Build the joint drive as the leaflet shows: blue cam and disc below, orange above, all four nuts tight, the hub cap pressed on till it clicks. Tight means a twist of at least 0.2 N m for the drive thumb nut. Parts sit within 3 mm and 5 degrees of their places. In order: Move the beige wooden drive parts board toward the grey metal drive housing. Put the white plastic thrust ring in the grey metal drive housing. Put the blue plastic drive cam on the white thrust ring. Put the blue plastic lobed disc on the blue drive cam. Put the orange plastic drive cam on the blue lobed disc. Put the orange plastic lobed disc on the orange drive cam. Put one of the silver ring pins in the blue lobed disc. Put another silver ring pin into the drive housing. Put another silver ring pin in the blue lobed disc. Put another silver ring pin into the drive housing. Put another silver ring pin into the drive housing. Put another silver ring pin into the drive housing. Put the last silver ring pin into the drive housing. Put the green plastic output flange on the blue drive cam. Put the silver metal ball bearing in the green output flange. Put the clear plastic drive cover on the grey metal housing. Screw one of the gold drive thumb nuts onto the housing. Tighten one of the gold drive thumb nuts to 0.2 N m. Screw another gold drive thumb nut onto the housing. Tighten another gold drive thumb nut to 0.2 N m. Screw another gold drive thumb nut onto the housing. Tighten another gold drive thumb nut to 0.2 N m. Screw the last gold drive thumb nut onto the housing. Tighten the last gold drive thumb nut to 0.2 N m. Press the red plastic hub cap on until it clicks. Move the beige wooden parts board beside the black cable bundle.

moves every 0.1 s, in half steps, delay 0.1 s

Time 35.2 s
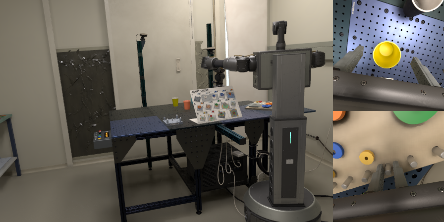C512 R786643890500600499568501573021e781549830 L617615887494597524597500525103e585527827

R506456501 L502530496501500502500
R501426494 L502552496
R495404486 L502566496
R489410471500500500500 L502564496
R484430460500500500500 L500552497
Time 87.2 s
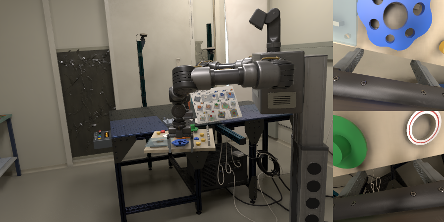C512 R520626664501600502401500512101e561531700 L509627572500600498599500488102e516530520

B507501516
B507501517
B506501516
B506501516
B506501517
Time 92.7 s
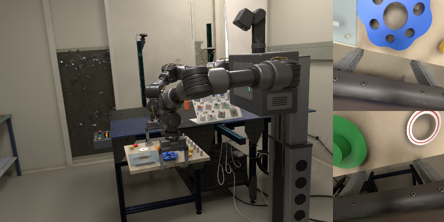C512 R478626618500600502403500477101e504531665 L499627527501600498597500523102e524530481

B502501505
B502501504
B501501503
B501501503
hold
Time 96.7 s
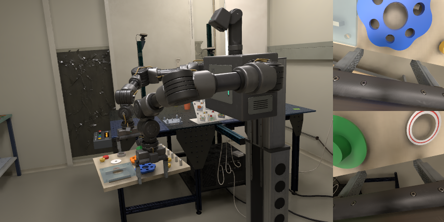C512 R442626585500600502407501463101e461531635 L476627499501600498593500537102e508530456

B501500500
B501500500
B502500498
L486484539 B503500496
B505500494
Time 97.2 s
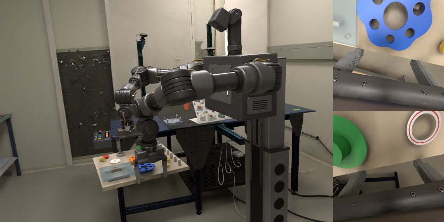C512 R442626586500600502407500464101e461531636 L475627500501600498593500536102e506530457

B506500491
B507500489
B508500487
B509500486
B509500485
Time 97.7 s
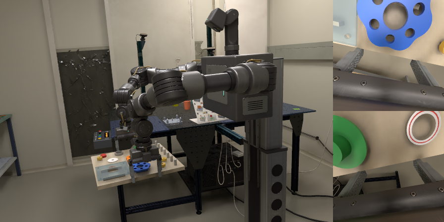C512 R439626590500600502405500467101e459531639 L469627502501600498594500533102e500530458

B510500485
B511500485
B511500485
B510500484
B510500484
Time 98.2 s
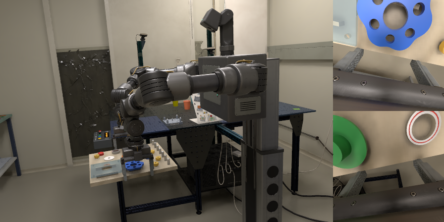C512 R435626597500600502404501472101e458531644 L461627507501600498596500528102e489530462

B510500485
B509500486
B508500488
B508500489
B507500491
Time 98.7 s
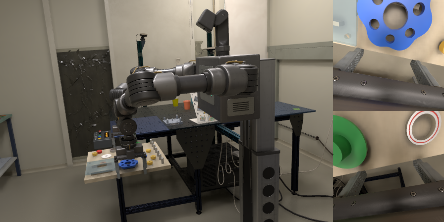C512 R432626603500600502403501477101e458531650 L453627513501600498597500523102e479530466

B505500492
B504500495
B503500497
hold
hold
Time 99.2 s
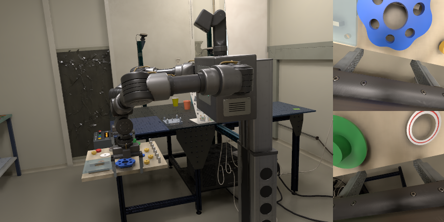C512 R431626607500600502402501480101e457531653 L450627516501600498598500520102e473530468

B501500500
B503500497
B505500495
B505500492
B506500490
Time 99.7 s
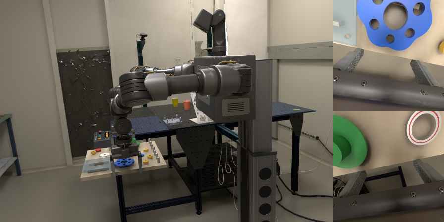C512 R430626608500600502402500481101e457531654 L448627517500600498598500519102e471530469

B507500489
B508500488
B509500486
B510500485
B511500485
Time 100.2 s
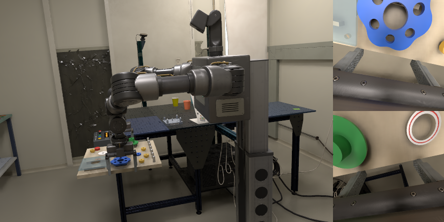C512 R428626613500600502401500485101e457531658 L442627522500600498599500515102e464530473

B511500485
B510500484
B510500485
B510500486
B510500487
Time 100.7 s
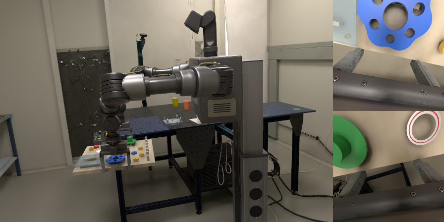C512 R425626621500600502400500491101e457531664 L434627529500600498600500509102e453530479

B509500487
B508500489
B507500490
B506500492
B505500494
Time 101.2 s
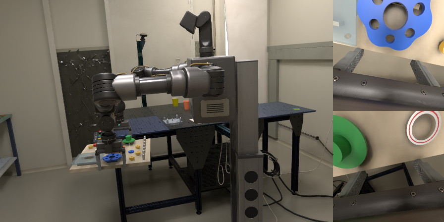C512 R424626627500600502400501495101e457531669 L428627535500600498600500505102e445530484

B504500496
B502500497
hold
B501500500
B502500499
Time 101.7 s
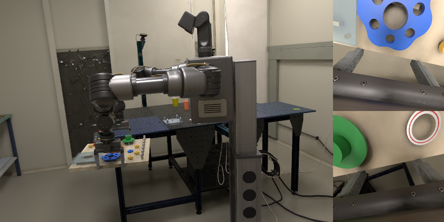C512 R423626629500600502400501497101e457531670 L426627537500600498600500503102e442530486

B503500496
B504500494
B506500492
B507500490
B508500488
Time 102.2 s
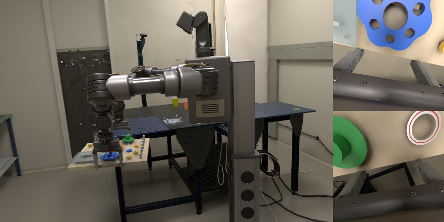C512 R422626632500600502400500498101e457531672 L424627539500600498600500502102e439530488

B509500487
B509500486
B509500486
B510500486
B511500485
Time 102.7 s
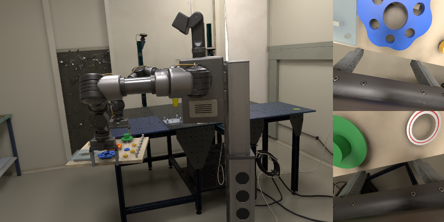C512 R421626638501600502400501503101e458531677 L418627546500600498600500497102e430530494

B511500484
B510500485
B510500486
B509500487
B508500488
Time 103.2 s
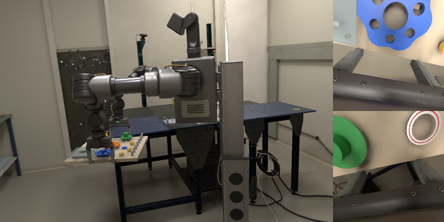C512 R420626646501600502400501509101e458531683 L411627554500600498600500491102e421530501

B508500489
B507500491
B506500492
B505500494
B504500496
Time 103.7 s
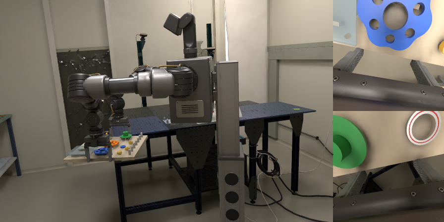C512 R419626652501600502401501513101e459531687 L407627560500600498599500487102e415530507

hold
B501500499
hold
B502500498
B503500496
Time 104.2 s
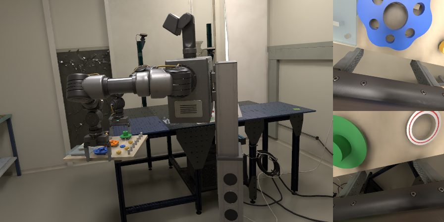C512 R419626653501600502401500514101e460531688 L407627561500600498599500487102e413530509

B505500493
B506500491
B507500489
B508500488
B509500487
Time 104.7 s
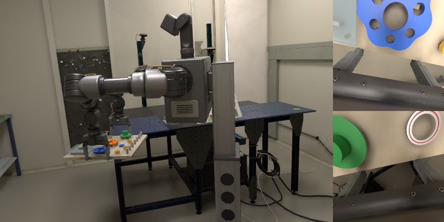C512 R419626657501600502401500517101e460531690 L403627566500600498599500484102e409530512

B510500486
B510500486
B510500485
B510500485
B510500485
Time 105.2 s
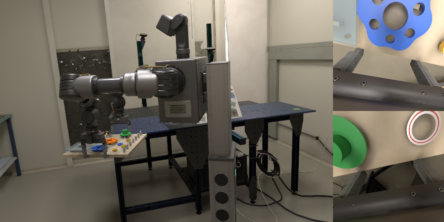C512 R419626665501600502402501522101e462531696 L398627574500600498598500478102e401530520

B510500486
B510500487
B510500487
B508500488
B507500490
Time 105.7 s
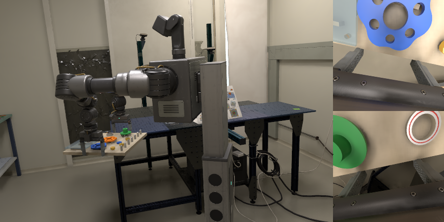C512 R419626672501600502404501527101e463531701 L394627583500600498596500473102e394530529

B506500492
B505500493
B504500494
B503500496
hold
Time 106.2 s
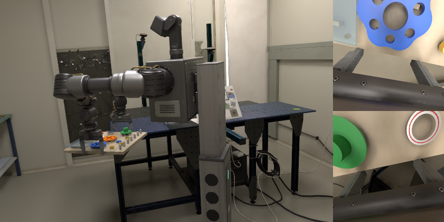C512 R419626676501600502404501530101e465531704 L392627588499600498596500471102e390530534

hold
B502500499
B503500497
B504500494
B505500492
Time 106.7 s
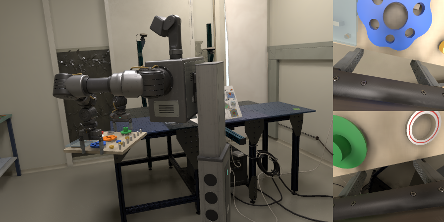C512 R419626677501600502405500530101e465531705 L391627589499600498595500470102e389530536

B507500490
B508500489
B508500488
B509500487
B510500486
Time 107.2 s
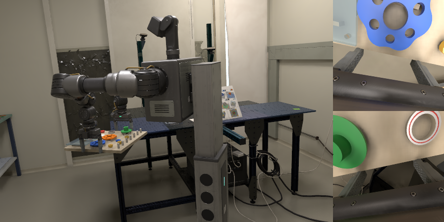C512 R420626683501600502406501534101e467531708 L388627596499600498594500466102e384530542

B510500485
B510500485
B511500485
B511500486
B510500486
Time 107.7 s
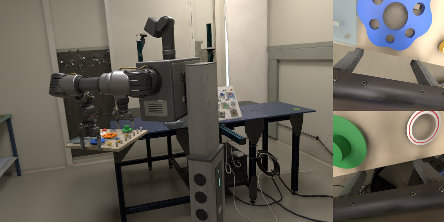C512 R421626691501600502408500539101e469531713 L385627605499600498592500461102e378530552

B509500487
B509500487
B508500489
B506500491
B505500492
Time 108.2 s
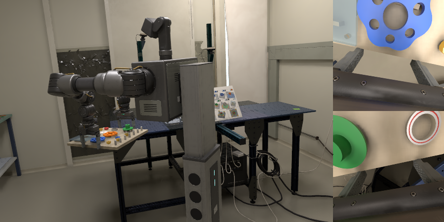C512 R423626697501600502410501543101e472531718 L382627614499600498590500457102e373530561

B505500494
B504500496
B502500498
hold
B501500499
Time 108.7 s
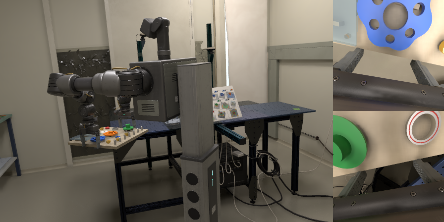C512 R423626700502600502411501545101e473531720 L381627617499600498589500455102e370530565

B502500497
B503500495
B505500493
B506500492
B507500490
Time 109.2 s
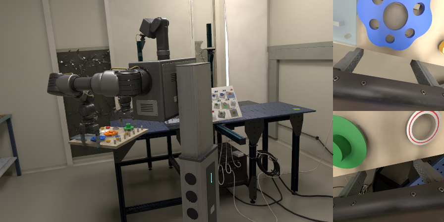C512 R424626702501600502412500547101e474531721 L381627620499600498589500454102e369530568

B508500488
B509500487
B509500486
B510500486
B511500486
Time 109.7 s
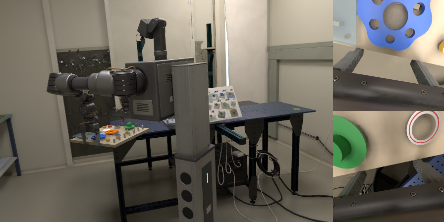C512 R426626708502600502414500551101e476531724 L379627628499600498586500449102e365530576

B511500485
B510500485
B510500486
B510500486
B509500487
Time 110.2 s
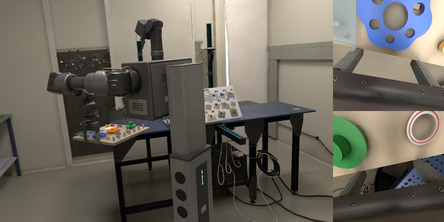C512 R428626716502600502417500555101e479531729 L377627638499600498583500445102e360530587

B508500488
B507500490
B507500491
B505500493
B504500495
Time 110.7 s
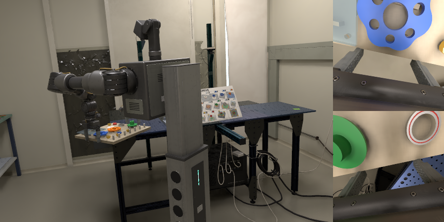C512 R431626721502600502419500559101e483531733 L376627646499600498581500441102e357530596

B503500497
hold
B501500499
B501500498
B502500496
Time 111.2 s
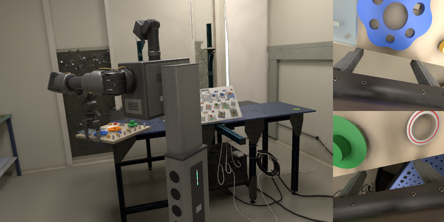C512 R431626722502600502420500560101e483531734 L376627648499600498580500441102e357530599

B504500495
B506500493
B507500491
B507500489
B508500488
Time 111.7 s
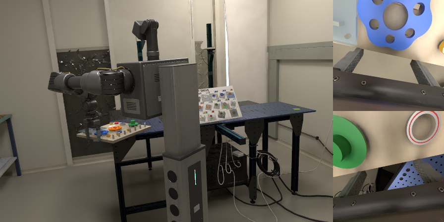C512 R432626726502600502421501561101e485531735 L375627653499600498579500439102e355530603

B509500487
B510500486
B510500485
B510500485
B510500485
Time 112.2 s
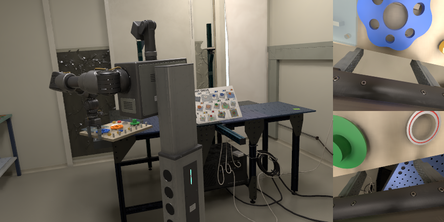C512 R436626732502600501424501565101e489531739 L375627662499600498576500435102e352530613

B511500485
B510500486
B509500487
B509500488
B508500489
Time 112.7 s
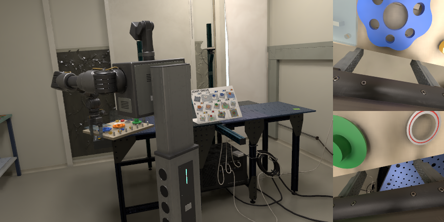C512 R440626739502600501428501569101e493531743 L375627672499600498572500431102e350530625

B507500490
B506500491
B505500493
B504500495
hold
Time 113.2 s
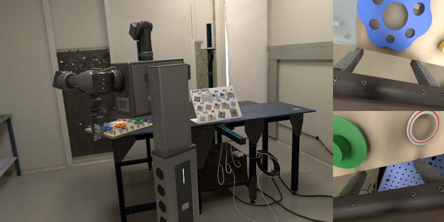C512 R443626743502600501430501572101e496531745 L376627678498600498570500428102e349530632

B501500499
B501500499
B502500498
B503500496
B505500493
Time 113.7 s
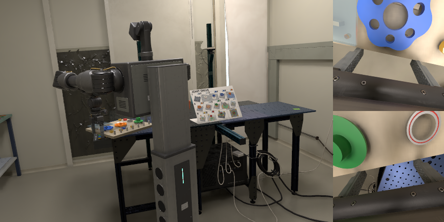C512 R443626743502600501431500572101e496531746 L376627679498600498569500428102e348530634

B506500491
B507500489
B509500487
B510500486
B511500484
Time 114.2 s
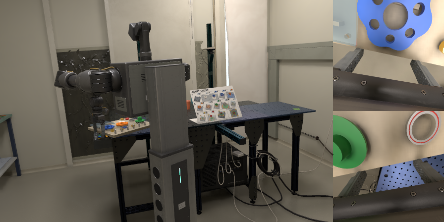C512 R446626748502600501434500575101e499531748 L377627687498600499566500425102e347530642

B512500482
B513500481
B514500480
R467486474 B515500479
B516500478
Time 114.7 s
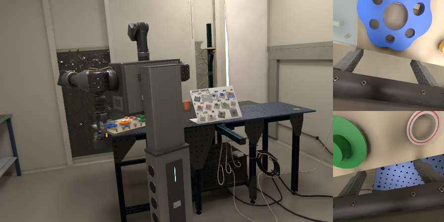C512 R452626756502600501439500579101e505531752 L379627699498600499561500421102e346530656

B516500477
B516499476
B517499476
L538482522 B518499477
B517500477
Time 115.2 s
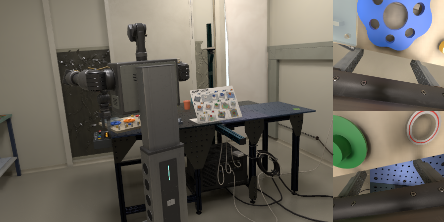C512 R461626765502600501447500585101e513532756 L383627715498600499554500416102e347530675

B517499476
B517499476
B517500477
B516500479
B516500477
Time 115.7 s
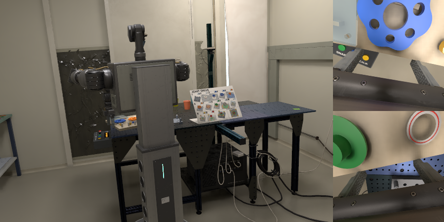C512 R471626774502600501454500589101e522532760 L388626731498600499546500411102e349530694

B515500478
B515500479
B514500481
B513500482
B512500483
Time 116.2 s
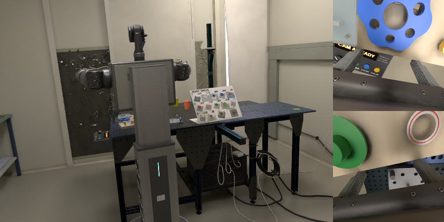C512 R479627780502600500461501592101e529532763 L394627745498600499539500408102e352530711

B510500485
B509500487
B508500489
R458484486 B507500491
B506500492
